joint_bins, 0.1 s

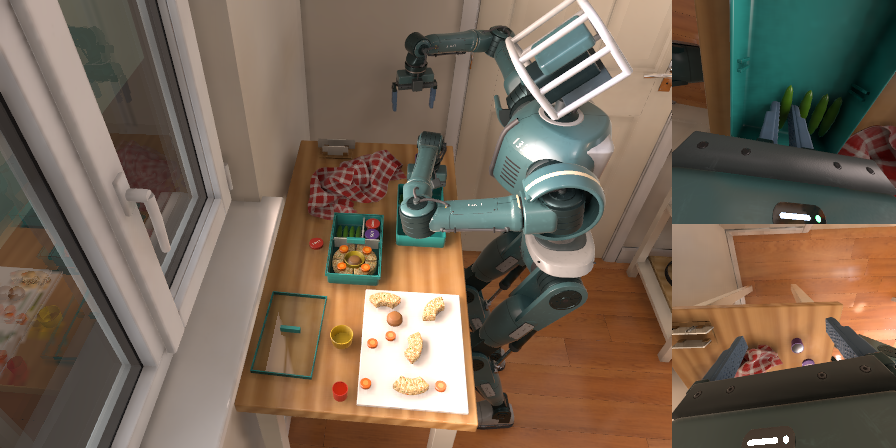R joints 121 84 -109 115 -83 100 -70, 358 -402 153, 0 -1 -100, -98 -19 1, 110. L joints 78 0 -92 100 -102 90 10, 319 -91 18, 0 0 -100, 100 0 0, 14. Torso joints 416. Base. Camera 438 1136 1099, 9 -71 -70, -100 -10 -3

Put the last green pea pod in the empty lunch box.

128 128 128 128 128 128 128 255 128 128 128 128 128 128 128 44 128 128 128 128
